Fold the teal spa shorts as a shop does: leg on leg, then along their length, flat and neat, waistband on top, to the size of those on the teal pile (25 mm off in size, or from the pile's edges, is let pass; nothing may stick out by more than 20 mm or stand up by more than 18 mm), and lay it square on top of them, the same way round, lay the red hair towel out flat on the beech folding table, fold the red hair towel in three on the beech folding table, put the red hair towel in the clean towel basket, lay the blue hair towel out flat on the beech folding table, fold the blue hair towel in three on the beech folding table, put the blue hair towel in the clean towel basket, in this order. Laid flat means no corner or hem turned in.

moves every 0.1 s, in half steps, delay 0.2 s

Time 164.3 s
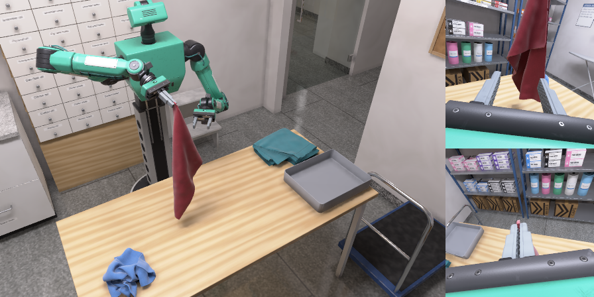C538 R451681546571542444438500421002e321652593 L471750610489500401401500511060e491798744

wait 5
R499498503500504500500 L497496495500502500476
R502498504500508500500 L495492487502502499500e497502474
R502498504500512500500 L494490480504504498500e487506464
R502498504500514500500 L494492476506504499500e484506457
R502496504500514500500 L494488472506506499500e487504450
R502496504500516500500 L494484467506506499500
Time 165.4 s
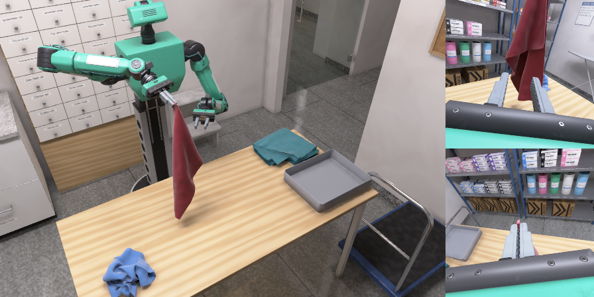C538 R452681546568542440434500425002e322651593 L470749608487502401401500513036e490798740

R503498505500520500500 L494484463508508498500
R503498505500522500500 L492484459508508498500
R505498504500522500500 L492484455510508497500
R503498505498524501500 L489482454510510497500
R503498505498524501500e543478509 L489480454510510497500
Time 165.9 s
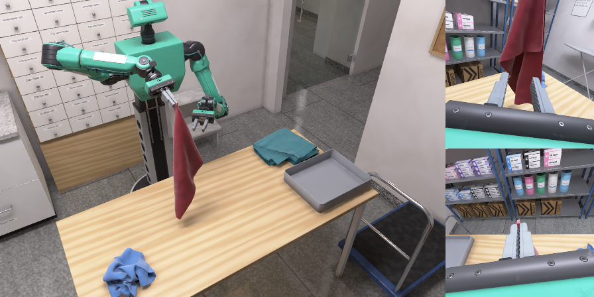C538 R452681546558542431423500436002e328648593 L468746598481508402402501519036e491797725

R501496506500522500500 L491482457509508500500
R501496506500520500500 L493484461509508500500
R501498506500518500500 L493486465508506498500
R501498506500516500500 L494486472505506497500
R501498506500514500500 L494488476504506498500
